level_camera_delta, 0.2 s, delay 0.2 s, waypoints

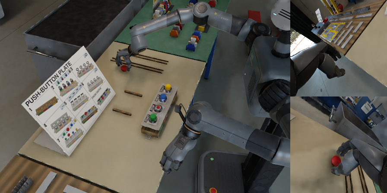R -122 959 1212, -3 100 2, -74 -3 67, 52, tips 17 12 123, 27 81 125, 6 81 125, -13 40 66. L 96 844 514, 0 100 0, 69 0 73, 40, tips 17 -19 123, 26 -75 125, 6 -76 124, -13 -41 66. Base. Camera 991, 0 71 71, 100 0 0

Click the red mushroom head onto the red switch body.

R500516500500500500501t500501500i500501500m500501500r500500500 L501500500500500500501t500500500i500499500m500500500r500500500 B500500500
